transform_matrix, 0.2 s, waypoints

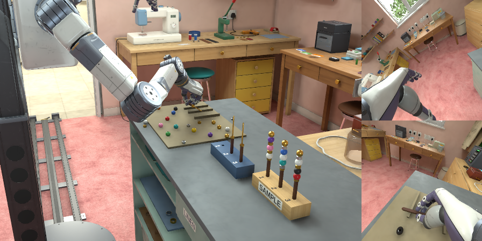R 568 -9 50, 1 37 -93, 100 -1 1, 3, tips 15 37 125, 24 54 126, 6 57 126, -10 41 60, -21 40 55. L 500 375 385, 0 0 -100, -96 -29 0, 96, tips 15 12 123, 21 -106 124, 4 -106 125, -13 -107 122, -28 -104 102. Base. Camera -22 -1452 591, 33 87 -37, 93 -36 0
right matrix: 0.007 1.000 0.010 0.568 0.929 -0.010 0.370 -0.009 0.370 0.007 -0.929 0.050; gripper: 0.003; thumb: 0.015 0.037 0.125; index: 0.024 0.054 0.126; middle: 0.006 0.057 0.126; ring: -0.010 0.041 0.060; little: -0.021 0.040 0.055
left matrix: 0.288 -0.958 -0.002 0.500 -0.958 -0.288 -0.001 0.375 0.001 0.002 -1.000 0.385; gripper: 0.096; thumb: 0.015 0.012 0.123; index: 0.021 -0.106 0.124; middle: 0.004 -0.106 0.125; ring: -0.013 -0.107 0.122; little: -0.028 -0.104 0.102
base: 0.000 0.000 0.000

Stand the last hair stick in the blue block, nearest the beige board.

right matrix: 0.007 1.000 0.011 0.567 0.945 -0.010 0.326 -0.021 0.326 0.008 -0.945 0.093; gripper: 0.000; thumb: 0.015 0.043 0.123; index: 0.023 0.051 0.124; middle: 0.006 0.054 0.125; little: -0.021 0.040 0.054
left matrix: 0.288 -0.958 -0.001 0.500 -0.958 -0.288 -0.001 0.375 0.001 0.002 -1.000 0.385
